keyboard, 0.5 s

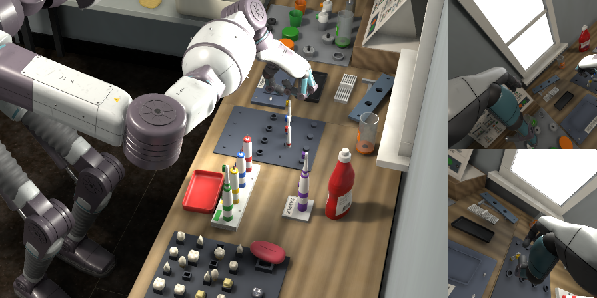R 142 1189 1460, -1 100 0, 93 1 -37, 11, tips 24 36 133, 26 81 135, 9 54 93. L 239 951 1745, 0 100 0, -83 0 55, 119, tips 21 13 152, 30 -130 154, 6 -130 154. Camera 1269, -1 68 73, 100 2 0

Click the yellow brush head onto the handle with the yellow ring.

R> f5 w1
